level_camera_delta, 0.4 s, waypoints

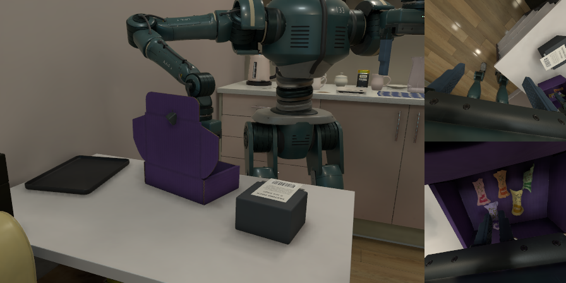R -30 306 921, 0 100 0, -78 0 63, 13. L 426 46 789, 0 100 0, -99 0 -14, 110. Base. Camera 377, 0 26 97, 100 -1 0

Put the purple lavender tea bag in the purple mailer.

R502550498499501500496 L500500500
